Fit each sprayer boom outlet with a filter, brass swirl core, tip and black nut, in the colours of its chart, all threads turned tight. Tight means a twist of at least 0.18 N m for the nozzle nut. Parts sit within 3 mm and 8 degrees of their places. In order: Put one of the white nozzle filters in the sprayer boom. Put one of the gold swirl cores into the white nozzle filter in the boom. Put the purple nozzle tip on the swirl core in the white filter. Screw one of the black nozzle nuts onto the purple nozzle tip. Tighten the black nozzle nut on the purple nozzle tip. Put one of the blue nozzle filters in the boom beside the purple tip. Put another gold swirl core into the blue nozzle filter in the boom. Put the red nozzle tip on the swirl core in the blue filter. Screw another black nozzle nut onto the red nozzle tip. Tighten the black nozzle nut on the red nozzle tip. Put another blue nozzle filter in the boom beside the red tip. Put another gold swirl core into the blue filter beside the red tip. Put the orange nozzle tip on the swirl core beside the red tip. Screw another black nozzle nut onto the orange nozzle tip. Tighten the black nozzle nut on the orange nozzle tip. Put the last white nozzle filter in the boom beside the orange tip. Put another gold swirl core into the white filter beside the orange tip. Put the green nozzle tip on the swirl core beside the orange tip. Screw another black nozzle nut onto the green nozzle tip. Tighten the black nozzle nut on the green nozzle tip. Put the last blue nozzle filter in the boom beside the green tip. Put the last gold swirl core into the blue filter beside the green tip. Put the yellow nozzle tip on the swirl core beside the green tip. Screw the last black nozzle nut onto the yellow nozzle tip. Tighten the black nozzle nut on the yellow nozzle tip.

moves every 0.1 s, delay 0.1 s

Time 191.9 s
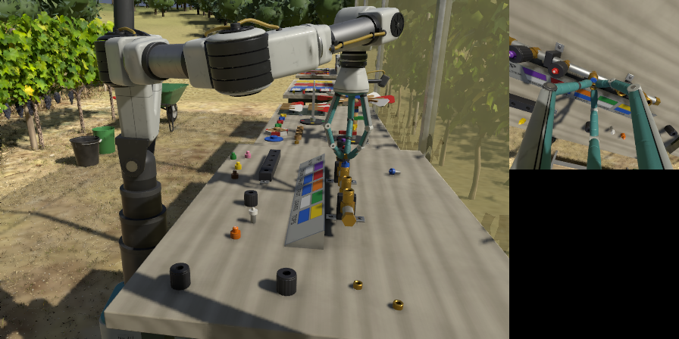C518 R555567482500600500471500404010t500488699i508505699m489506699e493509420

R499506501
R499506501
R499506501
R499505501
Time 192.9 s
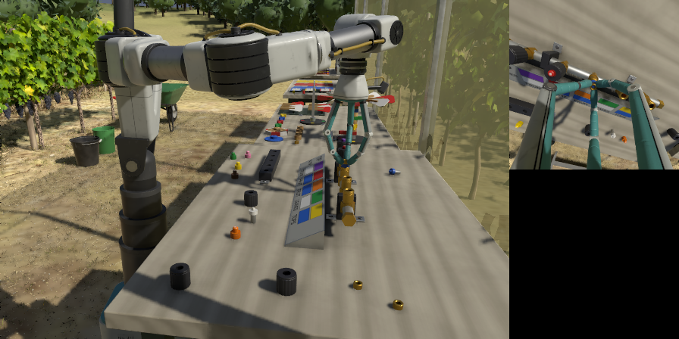C518 R555571482500600500471500404010t500488699i508505699m489506699e493510420

Rt500498500i501501500m499501500
Rt500498500i502501500m498501500
Rt500497500i502501500m498501500
Rt500493500i508504500m494504500
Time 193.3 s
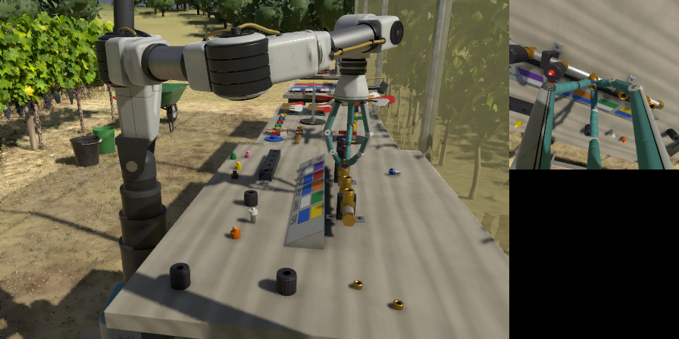C518 R555571482500600500472500404013t500486699i509506699m488507699e493510420

Rt500488500i512507500m490506500
Ri511506500
Ri507504500
hold
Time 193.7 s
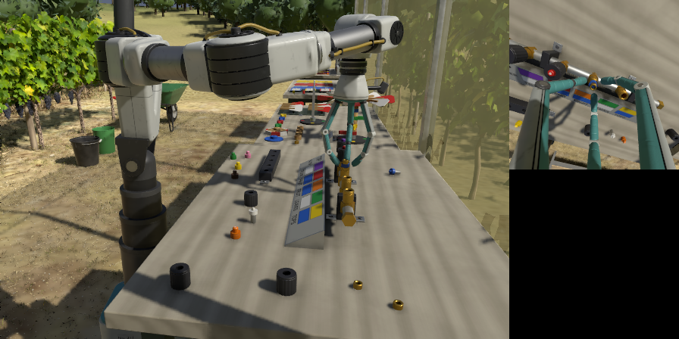C518 R555571482500600500472500404037t500475700i521512699m478513700e493510420

R499493501
R498483501499501500500
R491479496
R476484485
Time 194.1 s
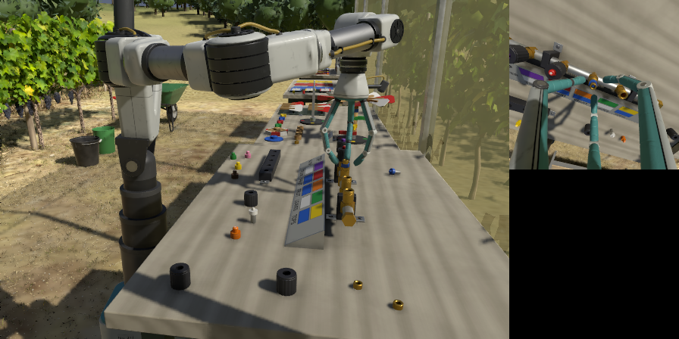C518 R555569482500600500472500404041t500473700i523513699m477513700e493510420

R462494472500499500500e465499468
R450502463e451502459
R445508459
R443511459500499500500
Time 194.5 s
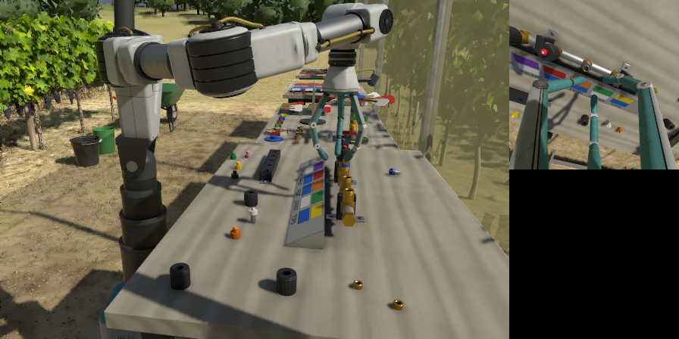C518 R546566475501600500472500404041t500473700i523513699m477513700e484508412

R443513459500498501500
R443514459
R443514458500498501500
R443515459
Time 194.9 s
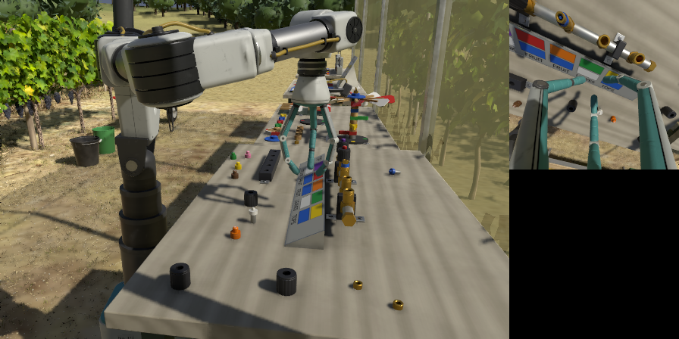C518 R528571461501600500474500404041t500473700i523513699m477513700e464510399

R443516459500498500500
R444518459
R445519460
R446521461499499501500e421498494
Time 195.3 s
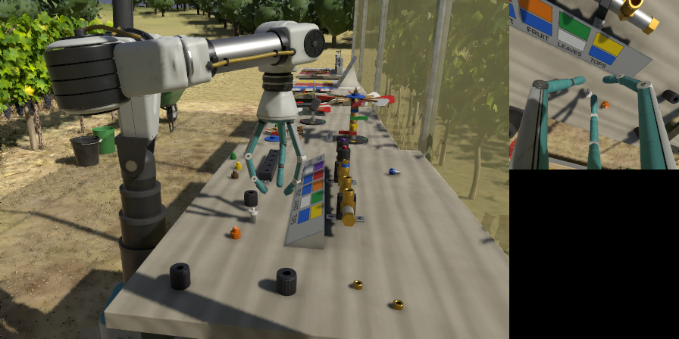C518 R512575448501600500475500403041t500473700i523513699m477513700e440511392

R452521466499498501500e429499499
R462521473
R474517482
R486511491
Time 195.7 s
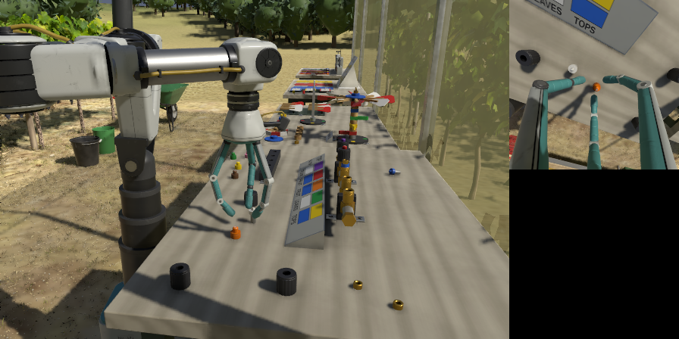C518 R495583436501600500477500403041t500473700i523513699m477513700e416510391

hold
hold
hold
hold
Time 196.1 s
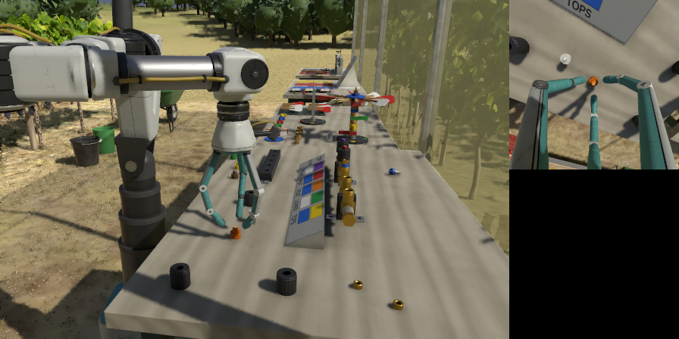C518 R490586432500600499478500403041t500473700i523513699m477513700e412510391

R499512501t500505500i496498500m505497500
R499523502
R498522502t500505500i496498500
R499513502t500505500i496498500m505497500
R499504501t500505500i496498500
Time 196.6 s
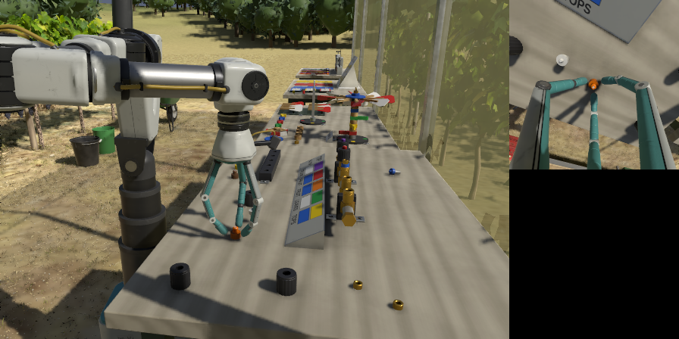C518 R490592432500600499477499403031t500478700i520511699m481511700e412510391

R499500501t500505500i496497500m505497500
Rt500505500i496497500m505497500
Rt500505500i496497500
Rt500501500i496498500m501500500
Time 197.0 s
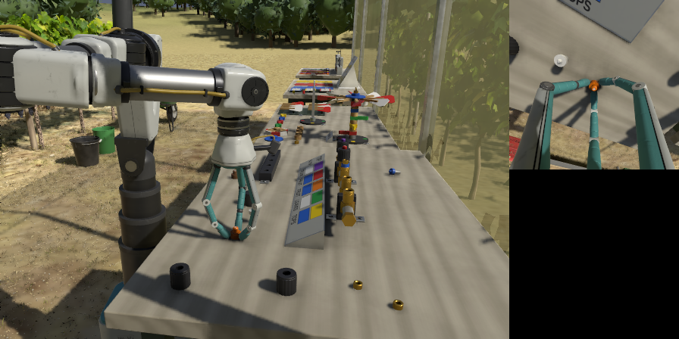C518 R490593432500600499477499403020t500484700i515508699m486508700e412510391

Rt500503499i497498499m504497499
Rt500507497i492495496m510494496
Rt500511496i488493495m514492494
R499493501501499500500t500507498i492496497m510494496
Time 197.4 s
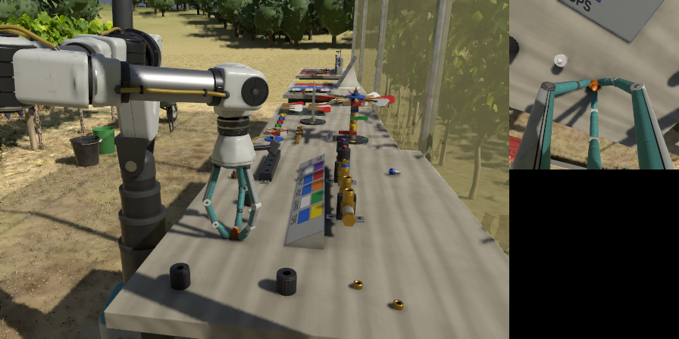C518 R490593432500600499477499403017t500485700i514508700m487507700e412510391

R499483501m508495497
R506474507500496500500t500505499i493497498
R519470517500492500500m507495498
R534469528500486500500
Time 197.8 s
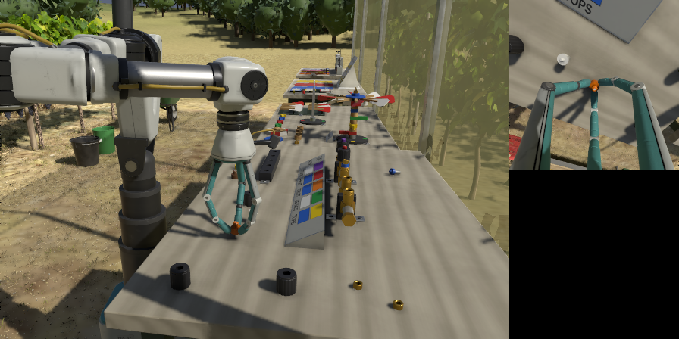C518 R490591432500600500478500402016t500486699i514508699m488507699e412510391

R545471536500482500500
R550472541500480500500t500505498i494496498m507495497
R552472543500479500500
R553473544500478499500
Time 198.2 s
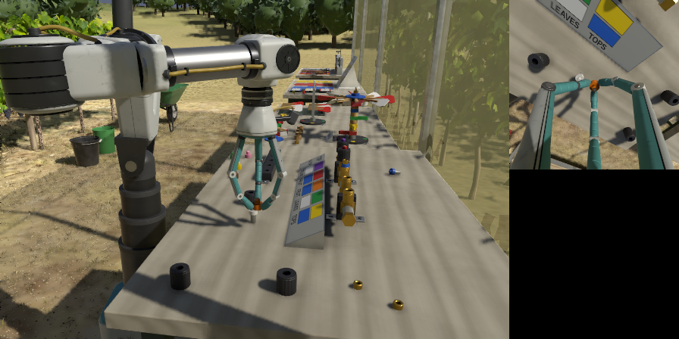C518 R503580442500600500496500400017t500486699i513508699m487507700e431511391

R553474545500478499500e574497519
R553476545500478499500
R553476545500478500500
R554477545500478500500
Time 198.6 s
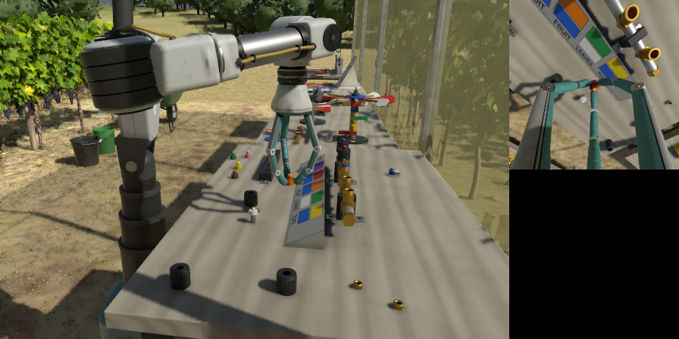C518 R521572456500600500521500402017t500486699i514508699m488507700e457511396

R554478545500478499500
R554481545500478499500
R553483544500478499500
R548488540500478499500i492496498m508495497
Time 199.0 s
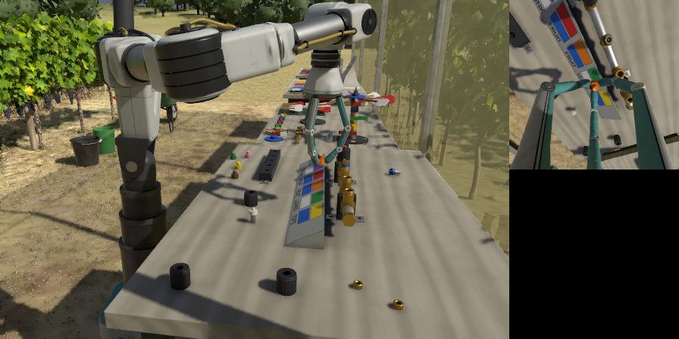C518 R539565471499600500545500411017t500486699i514508699m488507700e479509408

R539494533500478499500
R526499523500482499500m509495497
R514501513500488499500i492496497
Rt500506499
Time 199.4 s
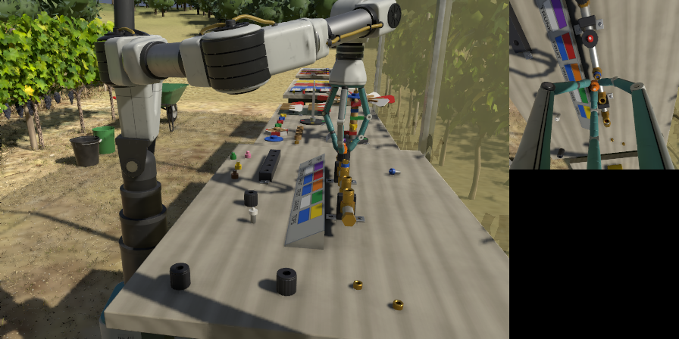C518 R553563482499600500565500424017t500486699i514508700m488507700e493507419

hold
hold
hold
hold
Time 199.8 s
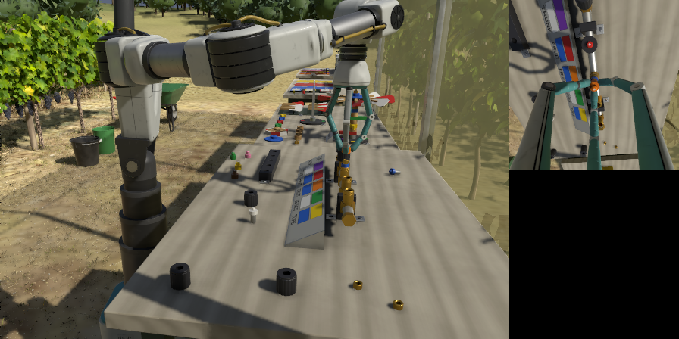C518 R555563483500600500569500427016t500486700i513508699m488507700e494508421

R499501500
R499503500
R499505500
R499506501
R499506501
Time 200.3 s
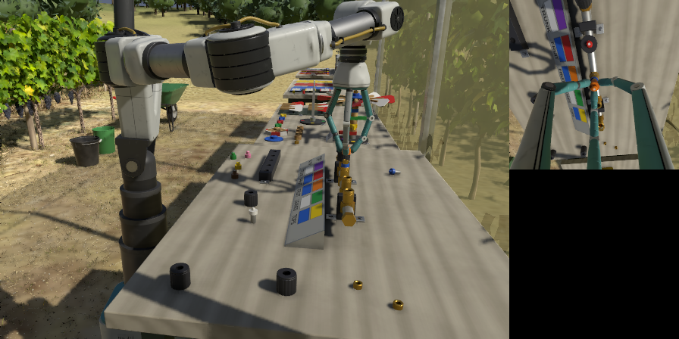C518 R555565483500600500569500427016t500486700i513508699m488507700e494508420

R498506501
R498506501
R498507501
R499507501e498501498
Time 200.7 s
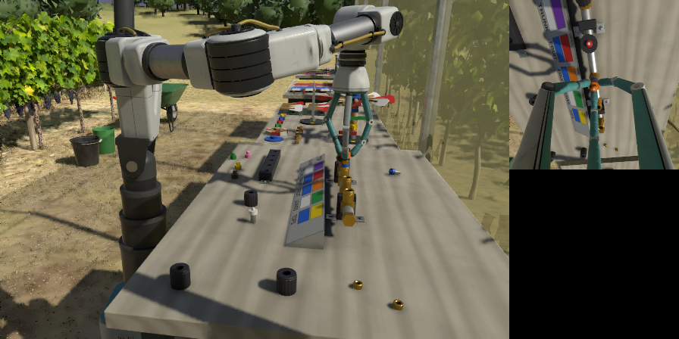C518 R555567483500600500569500427016t500486700i513508699m488507700e493509420

R499507501
R499506501
R499504501
R499502501
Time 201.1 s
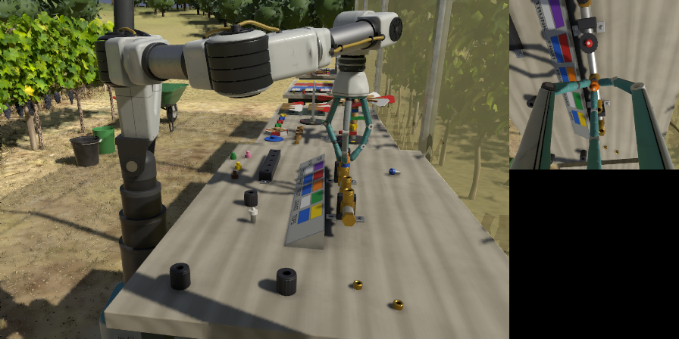C518 R555569483500600500569500427016t500486700i513508699m488507700e493509420

hold
hold
Rt500506498m508495497
R499499501500499500500t500503499i497498499m503498499
Rt500499500i501500500m499500500
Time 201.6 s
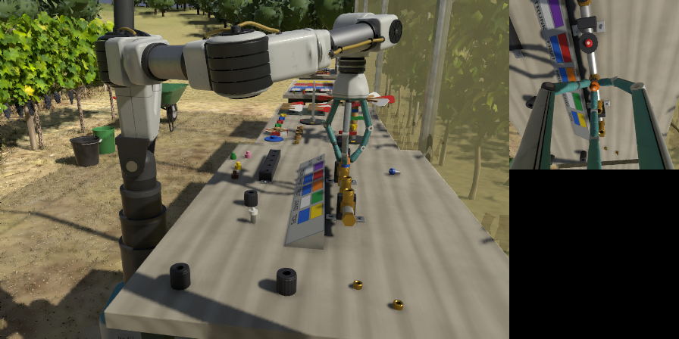C518 R555570483500600500569500427016t500486700i513508699m488507700e493510420

Ri501501500m499501500
Rt500498500i501501500m499501500
Rt500498500i502501500m498501500
Rt500496500i503502500m497502500
Rt500491500i508505500m492504500
Rt500487500i512507500m488507500
